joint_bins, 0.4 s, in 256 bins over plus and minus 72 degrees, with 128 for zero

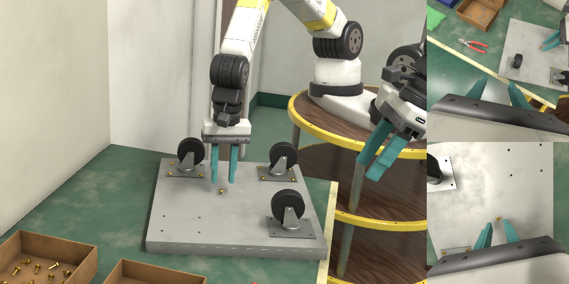R joints -17 53 11 84 -22 47 -27, 637 106 72, 2 4 -100, 91 -41 0, 30. L joints 98 43 83 108 -42 51 -32, 516 435 229, 36 -20 -91, -48 -88 0, 56. Camera 1245 1061 655, -47 -79 -40, -87 49 6

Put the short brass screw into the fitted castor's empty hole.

128 131 128 127 128 126 128 44 128 128 128 128 128 128 128 131
